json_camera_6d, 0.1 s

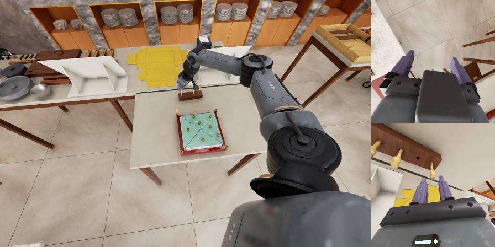R -27 -239 928, -29 28 92, -65 65 -40, 29. L -647 232 432, -44 25 87, 48 -75 46, 94. Base. Head -61 58. Camera 774, 0 -52 -85
{"right": {"position": [-0.027, -0.239, 0.928], "rotation": [0.705, 0.709, 0.007, -0.648, 0.648, -0.400], "gripper": 0.029}, "left": {"position": [-0.647, 0.232, 0.432], "rotation": [-0.759, -0.617, -0.208, 0.483, -0.747, 0.457], "gripper": 0.094}, "base": [0.000, 0.000, 0.000], "head": [-1.067, 1.019]}

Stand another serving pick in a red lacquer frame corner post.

{"right": {"position": [-0.027, -0.229, 0.944], "rotation": [0.705, 0.709, 0.008, -0.648, 0.648, -0.400], "gripper": 0.029}, "left": {"position": [-0.647, 0.232, 0.432], "rotation": [-0.759, -0.617, -0.208, 0.483, -0.747, 0.457], "gripper": 0.094}, "base": [0.000, 0.000, 0.000], "head": [-1.067, 1.019]}
